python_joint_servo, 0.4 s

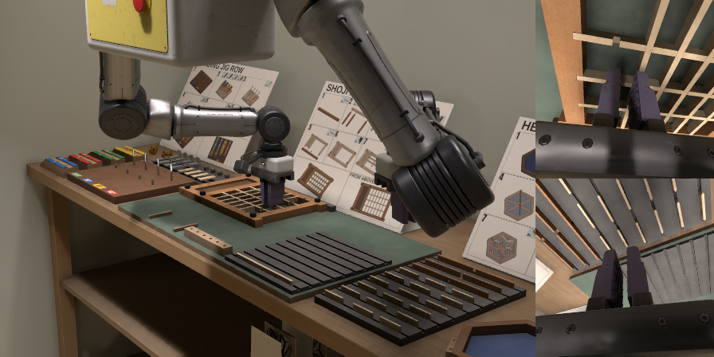R joints 7 43 -42 128 37 -99 -20, 304 -219 156, 0 1 -100, -97 26 0, 9. L joints 7 32 -29 96 31 -87 27, 400 283 42, 0 0 -100, 0 100 0, 13. Torso joints 624. Base. Camera -652 -1125 581, 57 78 -27, 80 -59 -1
right.servo_j([0.126, 0.748, -0.725, 2.236, 0.639, -1.734, -0.355])
right.gripper.move(0.009)
left.servo_j([0.121, 0.556, -0.507, 1.674, 0.547, -1.510, 0.479])
left.gripper.move(0.013)
torso.move(0.624)
base.move(0.000, 0.000, 0.000)

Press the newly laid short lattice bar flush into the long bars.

right.gripper.move(0.010)
left.servo_j([0.124, 0.563, -0.506, 1.699, 0.553, -1.532, 0.481])
